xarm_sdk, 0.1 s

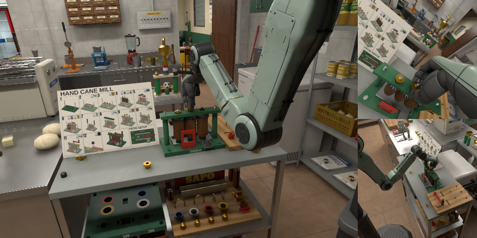R 588 -166 170, 0 0 -100, 87 -49 1, 20, tips 19 36 148, 31 75 149, 7 75 149, -13 51 67. Camera -122 492 515, 71 -59 -39, -66 -75 -5
arm.set_servo_cartesian([587.6, -166.2, 170.0, 179.7, 0.1, 60.9])
arm.set_gripper_position(144)
arm.move_thumb(18.9, 36.3, 148.2)
arm.move_index(30.6, 75.2, 149.3)
arm.move_middle(7.2, 74.6, 149.5)
arm.move_ring(-13.4, 51.5, 67.2)

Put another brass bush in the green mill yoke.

arm.set_servo_cartesian([587.8, -166.3, 164.9, 179.6, 0.1, 60.9])
arm.set_gripper_position(34)
arm.move_thumb(19.9, 51.5, 144.1)
arm.move_index(29.3, 67.7, 146.9)
arm.move_middle(7.6, 66.8, 146.6)
arm.move_ring(-13.3, 50.9, 67.4)
